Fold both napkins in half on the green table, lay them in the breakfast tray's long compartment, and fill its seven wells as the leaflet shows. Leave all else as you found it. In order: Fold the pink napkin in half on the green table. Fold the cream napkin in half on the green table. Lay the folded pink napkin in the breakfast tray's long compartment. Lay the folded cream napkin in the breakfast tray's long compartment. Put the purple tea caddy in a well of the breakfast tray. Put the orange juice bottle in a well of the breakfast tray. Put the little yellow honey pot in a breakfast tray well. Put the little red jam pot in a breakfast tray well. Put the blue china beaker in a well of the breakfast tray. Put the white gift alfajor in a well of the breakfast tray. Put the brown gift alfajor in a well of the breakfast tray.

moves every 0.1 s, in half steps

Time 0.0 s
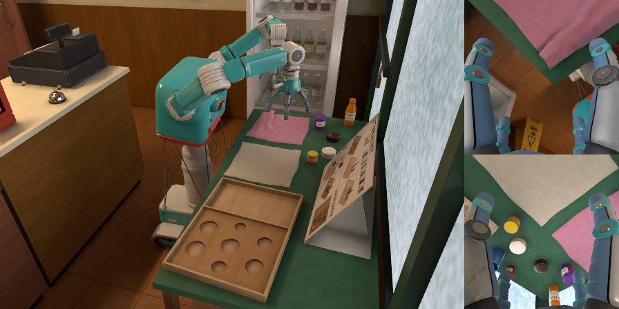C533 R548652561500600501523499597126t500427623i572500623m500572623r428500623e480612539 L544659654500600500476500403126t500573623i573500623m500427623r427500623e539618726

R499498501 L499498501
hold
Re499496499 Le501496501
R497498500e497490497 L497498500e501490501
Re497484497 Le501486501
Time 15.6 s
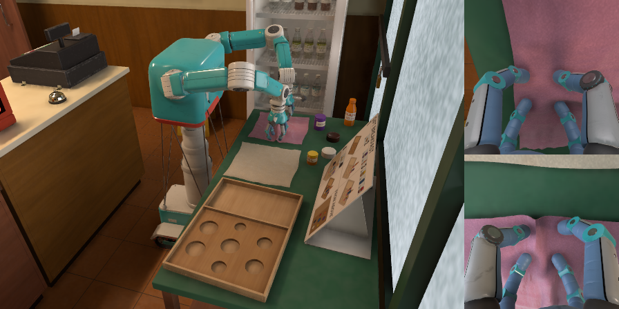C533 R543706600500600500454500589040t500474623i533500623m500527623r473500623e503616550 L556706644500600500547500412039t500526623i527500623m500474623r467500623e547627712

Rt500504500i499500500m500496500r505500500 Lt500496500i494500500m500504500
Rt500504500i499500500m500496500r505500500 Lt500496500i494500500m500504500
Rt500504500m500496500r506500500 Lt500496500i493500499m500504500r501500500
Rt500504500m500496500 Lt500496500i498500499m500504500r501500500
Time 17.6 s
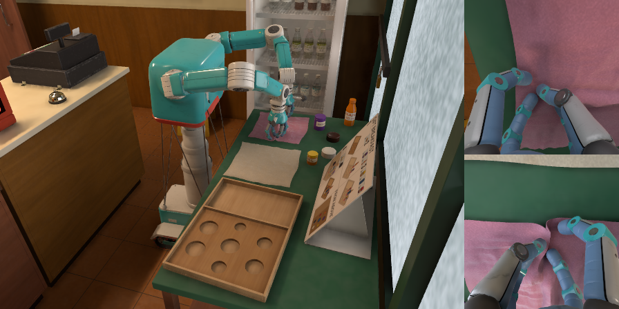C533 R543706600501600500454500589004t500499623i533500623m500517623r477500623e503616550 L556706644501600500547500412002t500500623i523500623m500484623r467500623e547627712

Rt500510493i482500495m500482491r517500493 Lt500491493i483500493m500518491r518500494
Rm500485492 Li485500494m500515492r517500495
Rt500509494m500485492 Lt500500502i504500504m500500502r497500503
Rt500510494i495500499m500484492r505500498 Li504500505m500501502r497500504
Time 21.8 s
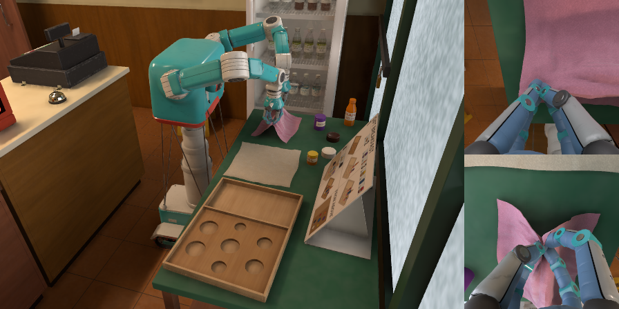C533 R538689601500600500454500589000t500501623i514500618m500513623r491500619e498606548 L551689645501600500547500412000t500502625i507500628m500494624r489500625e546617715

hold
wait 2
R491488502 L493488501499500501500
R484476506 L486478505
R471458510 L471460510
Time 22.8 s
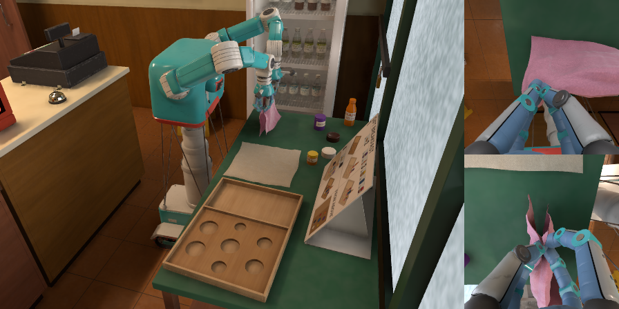C533 R527674605500600500454500589000t500501623i514500618m500513623r491500619e491597546 L540674649500600500547500412000t500502625i507500628m500494624r489500625e543608720

R454452515e475468499 L452452516
R463474512 L461474511
R477500507 L477498507
R494520503 L494520503
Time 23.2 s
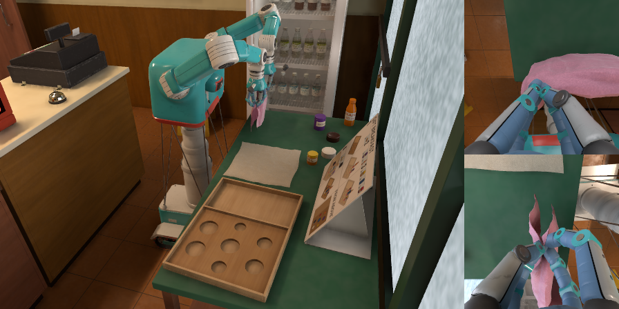C533 R520670607500600500454500589000t500501623i514500618m500513623r491500619e488593546 L533670651500600500547500412000t500502625i507500628m500494624r489500625e541604722

R506532497 L506534497
R520540493 L520540493
R533546489 L533544489
R542548487 L542548487e511528485
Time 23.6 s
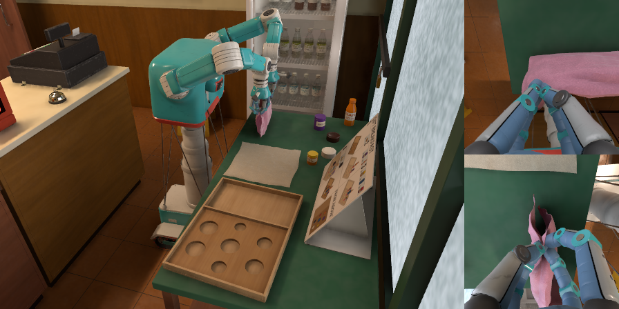C533 R525680605500600500454500589000t500501623i514500618m500513623r491500619e492598546 L538680649500600500547500412000t500502625i507500628m500494624r489500625e543609720

R543548485 L545550487
R543548485e525532510 L543548485
R545548487e525532510 L543548485
R545548487e525536510 L545548487
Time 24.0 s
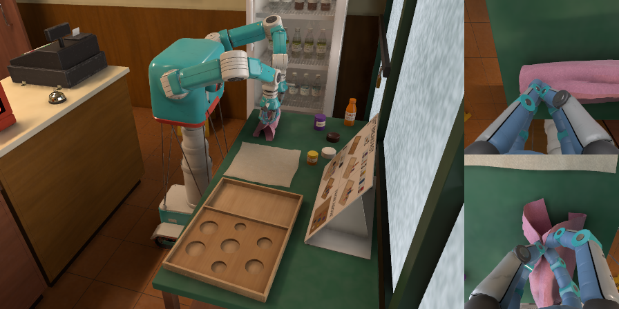C533 R535691603500600500454500589000t500501623i514500618m500513623r491500619e497605548 L549691646500600500547500412000t500502625i507500628m500494624r489500625e545616716

R545548484e522538507 L545548487
R542548484 L542548487500500500500
R540544488 L540544488
R530532492 L530534492
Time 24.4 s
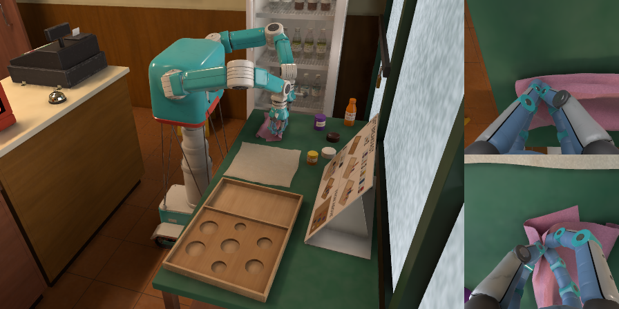C533 R545702599500600500454500589000t500501623i514500618m500513623r491500619e502614550 L558702643499600500547500412000t500502625i507500628m500494624r489500625e547625712

R519520494 L519520494
R507506496 L507506496
L500500500
L499498501
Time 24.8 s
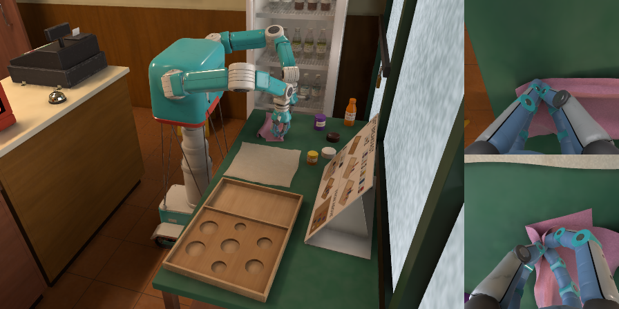C533 R547704599500600500454500589000t500501623i514500618m500513623r491500619e503617550 L560704643500600500547500412000t500502625i507500628m500494624r489500625e547627711

hold
hold
R500498500
R509498498 L509498498
R519498494 L519498494
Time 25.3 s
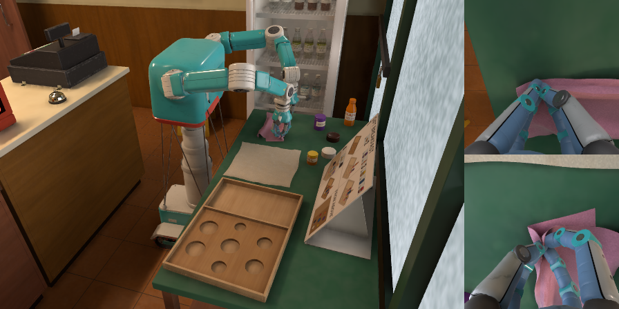C533 R547704599500600500454500589000t500501623i514500618m500513623r491500619e503617550 L560704643500600500547500412000t500502625i507500628m500494624r489500625e547627710

R529496490 L529498490
R537496488 L537496488
R542498487e512512516 L540496488
R539498486 L540496488
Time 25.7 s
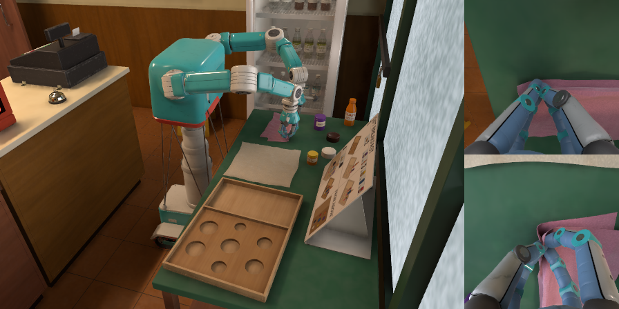C533 R556704596500600500454500589000t500501623i514500618m500513623r491500619e505620552 L569704640500600500547500412000t500502625i507500628m500494624r489500625e547630707

R533496489 L533496489
R523498490 L523496493
R512498495 L510498496
L503498500
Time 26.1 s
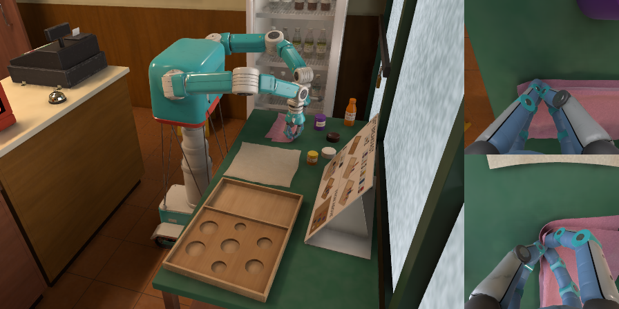C533 R561704594500600500454500589000t500501623i514500618m500513623r491500619e507622554 L574704638500600500547500412000t500502625i507500628m500494624r489500625e546632703

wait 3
Lt500485490r520500487
R499496501t500504496i501500501m500488493r502500499 Lt500493494i483500490m500511492r513500491
Rt500488500i505500504m500500498r493500502 L500496500t500509499i505500498m500495498r499500497
Rt500480501i508500505m500509500r487500504 Lt500519499i516500497m500485499r490500498
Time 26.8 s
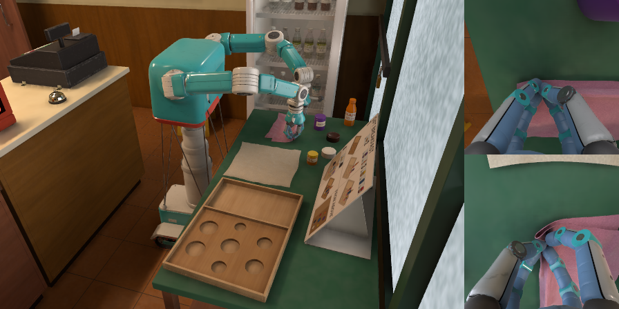C533 R561704594500600500454500589003t500495623i517500621m500511622r487500620e507622554 L574704638500600500547500412000t500506623i509500627m500492622r488500623e546632703

Rt500478500i507500504m500512501 Lt500519500i515500495m500483500r488500499
Rt500486500 Lt500514500i512500497
Lt500506500m500493501r495500501
Ri501500500m500502500 Lt500502500m500498501
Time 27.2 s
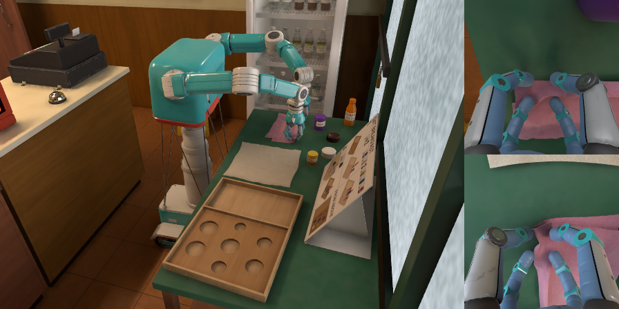C533 R561704594500600500454500589032t500477623i522500623m500523623r478500623e507622554 L574704638500600500547500412032t500523623i522500623m500477623r477500623e546632703

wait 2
R500496500 L497496500
R500494500 L499494501
R497490500 L499490501
R497482500 L499484501
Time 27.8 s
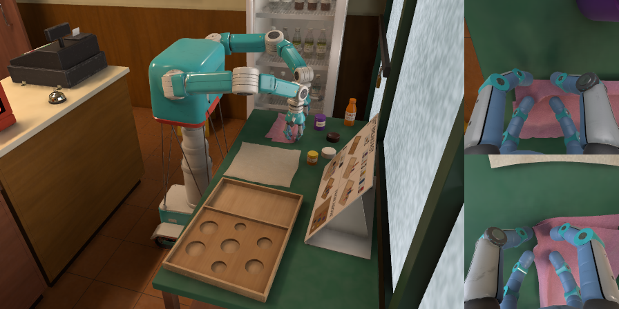C533 R561703594500600500454500589032t500477623i522500623m500523623r478500623e506621554 L574703638500600500547500412032t500523623i523500623m500478623r477500623e546631703

R496474501 L497474500
R490460504 L489458502
R480448507 L478448506
R463450512e482460489 L463450512
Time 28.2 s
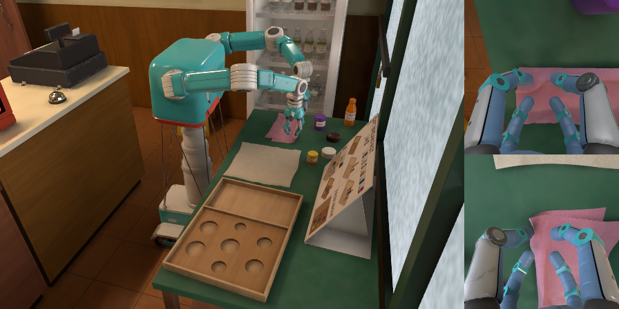C533 R560697595500600500454500589032t500477623i522500623m500523623r478500623e504617553 L573697639500600500547500412032t500523623i523500623m500478623r477500623e546627705

R450460516e479460486 L451458515
R455472513e482468489 L457472515
R473482509e490482495 L471482510
R487492504e497498497 L486492505
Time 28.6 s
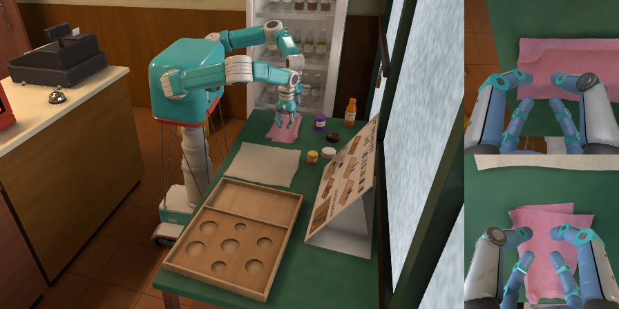C533 R551690598500600500454500589032t500477623i522500623m500523623r478500623e501610550 L564690642500600500547500412032t500523623i523500623m500478623r477500623e546621711

hold
hold
R499496501
hold
hold
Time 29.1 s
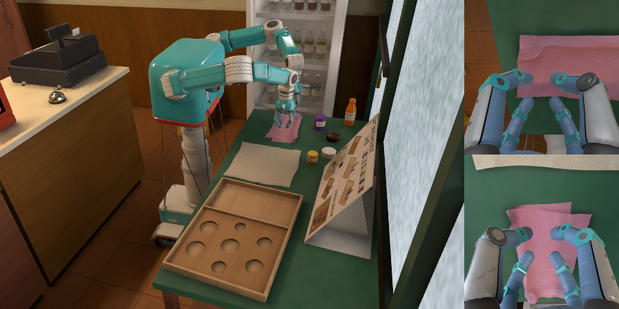C533 R550689598500600500454500589032t500477623i522500623m500523623r478500623e501610550 L563689642500600500547500412032t500523623i523500623m500478623r477500623e546621711

R496502504 L496502501
R492510510 L491512502
R486524518 L483526505
R480538526 L473540509
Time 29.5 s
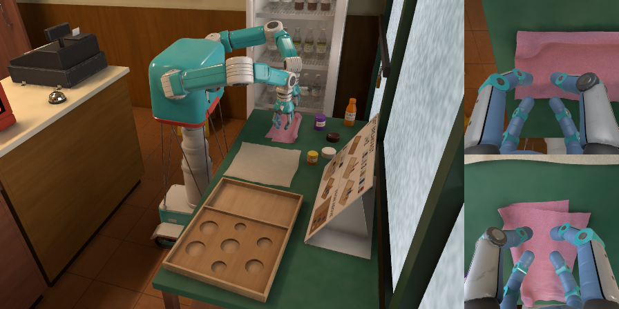C533 R548694600500600500454500589032t500477623i522500623m500523623r478500623e502611551 L561694642500600500547500412032t500523623i523500623m500478623r477500623e546622711

R480548526499500501500 L470548508
R485548519 L480548505
R492542510 L490542501
R497532503 L496528501501500499500
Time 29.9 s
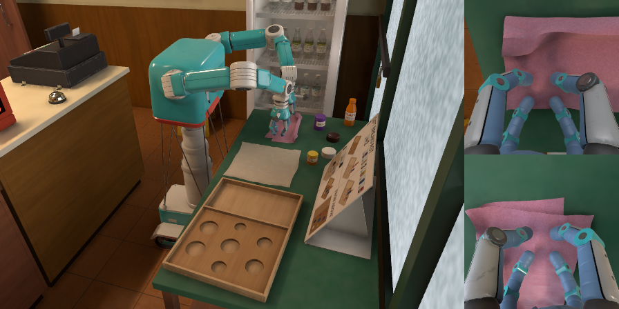C533 R546704604499600500454500589032t500477623i522500623m500523623r478500623e505617553 L557704643500600500547500412032t500523623i523500623m500478623r477500623e547627712

R499520501 L499514501
R499510501 L499506501
L499502501
R499502499r499500500
L500500500
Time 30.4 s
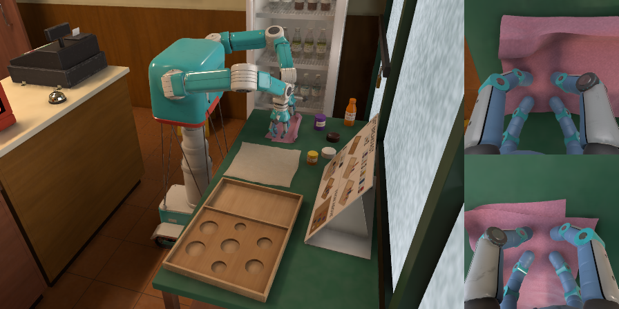C533 R546706604500600500454500589032t500477623i523500623m500523623r478500623e505619554 L557706643500600500547500412032t500523623i523500623m500478623r477500623e547628711

hold
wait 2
R504500496t500501500m500500501r498500501 L500500497
R510500491 L502500493
R516500485 L505500490
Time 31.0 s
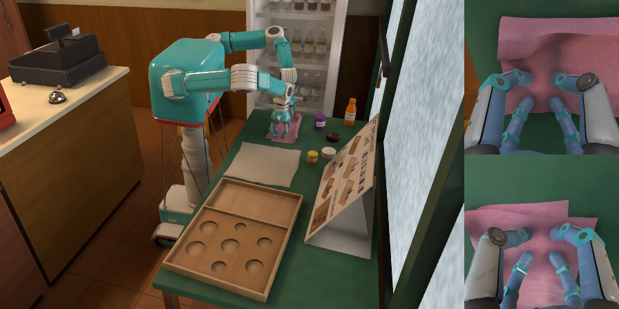C533 R547706603499600500454500589032t500478623i523500623m500523623r477500623e505619553 L558706643500600500547500412032t500523623i522500623m500477623r477500623e547628710

R518500481501500499500 L505500490
R518500481t500499500 L505500490
R518500484r499500500 L505500490
R516500485m500499500 L505500490499500501500i501500500m500499500
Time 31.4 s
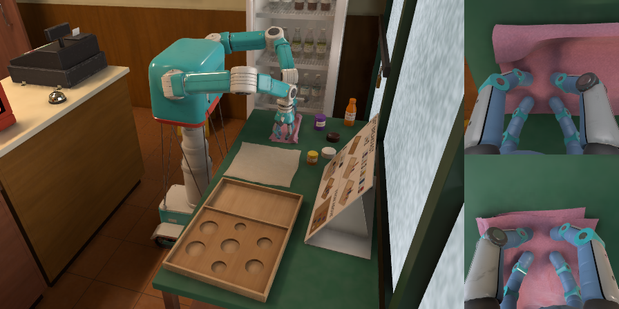C533 R551706600500600501454499589032t500478623i523500623m500523624r477500623e505621552 L559706641500600501547500412031t500522623i522500623m500477623r478500623e547629709

R513500488 L505500490
hold
R502500496r501500500
Lt500501500m500501500
Rm500498499
R499498499 L501498499
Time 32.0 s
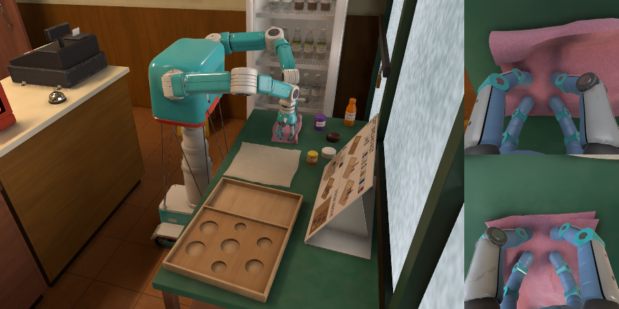C533 R553706598500600501454499589032t500477623i523500623m500523623r477500623e505621552 L559706640500600500547500412032t500522623i523500623m500477623r478500623e547630708

R499492499 L501490499
R500482500t500495500i505500500m500504500r495500500 L499482499499500499500t500505500i506500500m500496499r494500500
R499466501t500490500i511500500m500511500r490500500 L497468500t500510500i510500500m500490500r489500500
R499456501497500500500i510500500 L499456501r491500500
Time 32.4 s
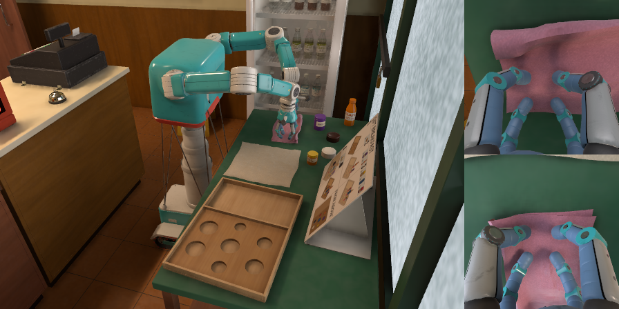C533 R553703598500600501454499589040t500473623i527500623m500526623r474500623e505620551 L560702639500600499547500412040t500527623i527500623m500474623r473500623e547628708

R499448501i506500500 L499448501
R499446501e490472498 L497446500
R497456500e492474500 L497456500
R497472500 L499472501
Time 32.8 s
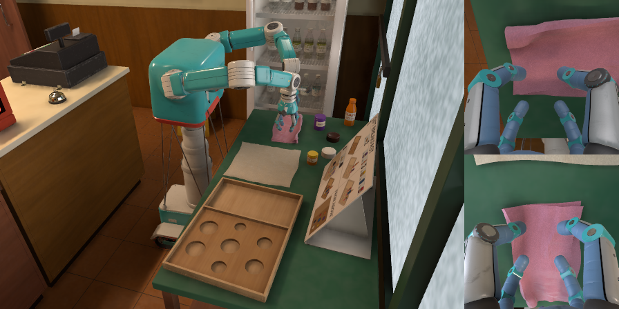C533 R553693598500600499454501589052t500467623i532500623m500532623r468500623e503614551 L559693639500600499547499412052t500533623i532500623m500468623r468500623e546622709

R499486501 L499486501
hold
hold
hold
